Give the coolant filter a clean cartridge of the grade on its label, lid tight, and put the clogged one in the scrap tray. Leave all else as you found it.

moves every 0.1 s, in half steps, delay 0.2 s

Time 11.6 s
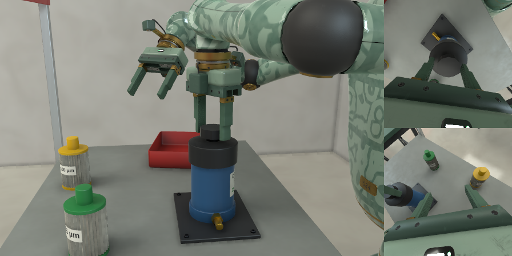C516 R472538462463569437414500551079e544536533 L510552422500600500554500416063e539502357

L500498500499606498500
L502500499501604498500
L502498499502606499500
L502498499502608499500
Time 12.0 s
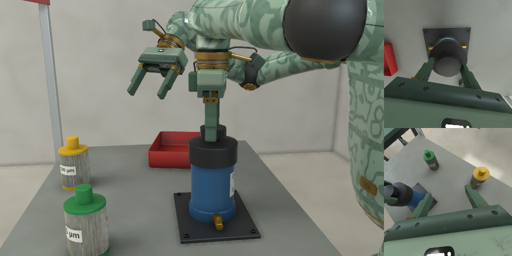C516 R472538462463569437414500551079e544536533 L510552422500600499479499402063e539498358

L500498500499608498500
L500500500499606498500e501490504
L500498500501606498500
L501500498501606498500
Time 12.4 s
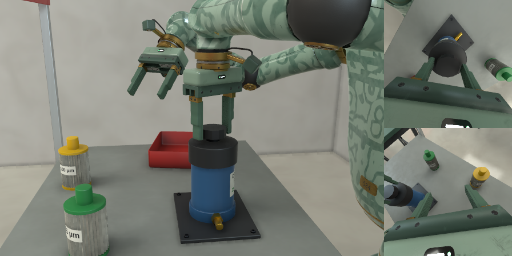C516 R472538462463569437414500551079e544536533 L510552422500600500417500445063e540494357

L502498499500602500500
L502498499500586500500
L502498499499566498500
L500500500499536498500
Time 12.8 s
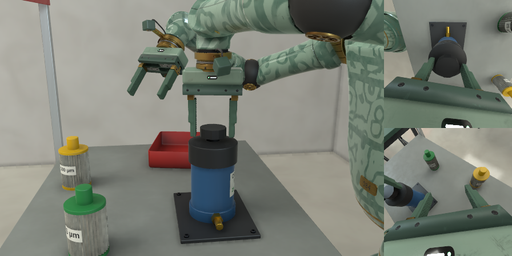C516 R472538462463569437414500551079e544536533 L510552422500600500401500516063e540492358

L500500500500514500474
hold
L502498499500502500500
R500498500
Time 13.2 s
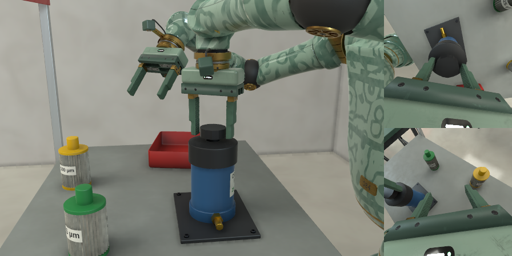C516 R472538462463569437414500551079e544536533 L510552422501600500408500539050e541490358

hold
hold
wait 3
L500498500501474502500
L500498500501446502500
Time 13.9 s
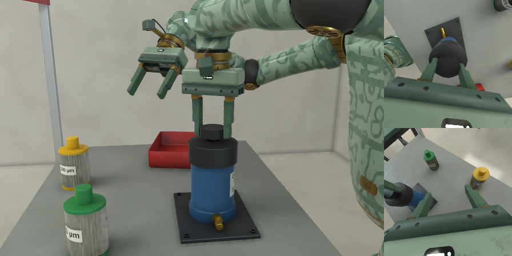C516 R472538462463569437414500551079e544536533 L510552422501600500408500540049e541490358

L500498500501418502500
L501498502501398504500e496518495
L501498502499390504500
L501498502499390504500
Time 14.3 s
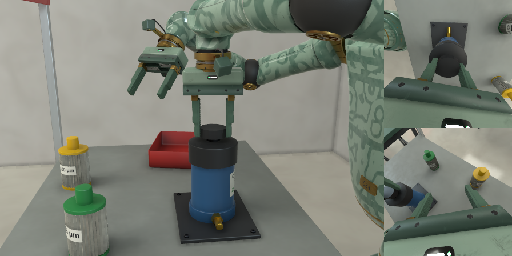C516 R472538462463569437414500551079e544536533 L510552422501600500400501496049e541491358

L500498500499388504500
L500498500497388505500
L500498500497388505500
L500498500495386506500e498518501
